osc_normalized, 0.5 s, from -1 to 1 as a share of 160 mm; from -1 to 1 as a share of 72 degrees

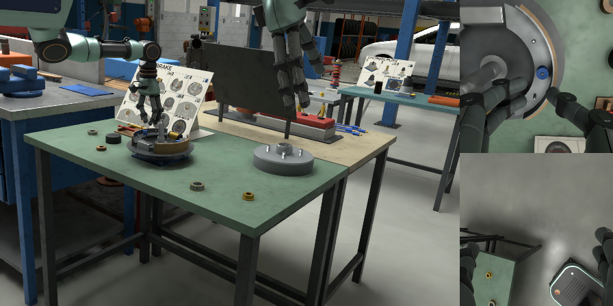R 437 -374 402, 41 -15 -90, -75 -61 -25, 126, tips 0 -75 146, 12 74 147, -12 74 147. L 472 493 118, 3 -4 -100, -38 92 -5, 21, tips 0 19 146, 12 -18 147, -12 -18 147. Base. Camera 6 -894 490, 48 82 -31, 88 -48 8

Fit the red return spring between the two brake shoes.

[-0.012, 0.010, 0.007, 0.000, 0.000, 0.000, -1.00, 0.000, 0.000, 0.000, 0.000, 0.000, 0.000, 0.000, 0.000, 0.000, -0.007, 0.010, -0.002, -0.001, -0.001, 0.000, 0.67, 0.000, 0.000, 0.000, 0.000, 0.000, 0.000, 0.000, 0.000, 0.000, -0.320, 0.725, -0.171]
